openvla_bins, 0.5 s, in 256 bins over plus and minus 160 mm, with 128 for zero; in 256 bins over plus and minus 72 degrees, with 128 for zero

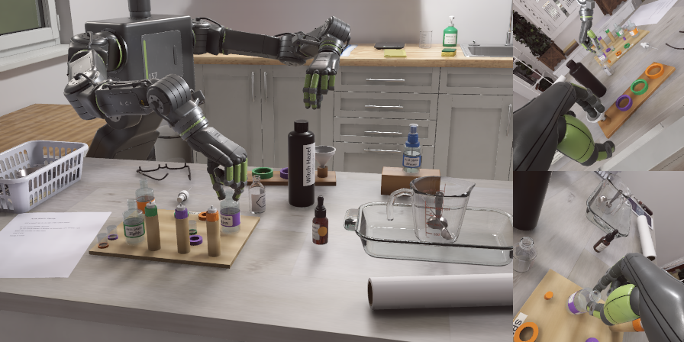R -54 44 1179, 3 94 33, 96 6 -26, 4, tips 15 33 125, 15 61 126, 6 43 75, -10 40 66, -21 39 60. L 151 -176 1567, -5 99 14, 37 -11 92, 46, tips 15 -16 124, 24 -77 125, 6 -77 125, -10 -41 66, -21 -39 60. Base. Camera 512, -3 -95 -32

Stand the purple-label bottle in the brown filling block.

131 97 127 128 128 128 0 130 138 124 130 119 124 128 128 124 128 128 124 128 128 126 128 128 128 128 128 128 121 128 128 128 128 128 128 128 128 128 128 128 128 128 128 128 128 128 128
